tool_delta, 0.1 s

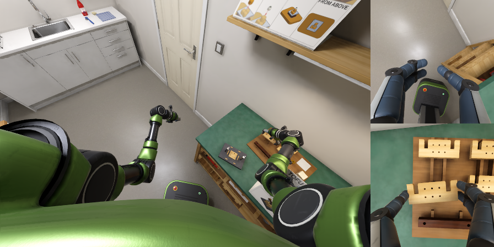R 641 866 383, 27 94 20, 62 -2 -78, 91, tips 0 -54 145, 12 54 146, -12 54 146. L -94 833 516, 3 95 31, 100 -3 1, 20, tips 0 19 146, 12 -18 146, -12 -18 146. Base. Head 10 59. Camera 1783, 0 86 51, 100 0 0

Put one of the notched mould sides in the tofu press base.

R462461469510511467485t500512501i500489500m500490500 L480568483491513528499t500500500i500501499m500501499 B500500500
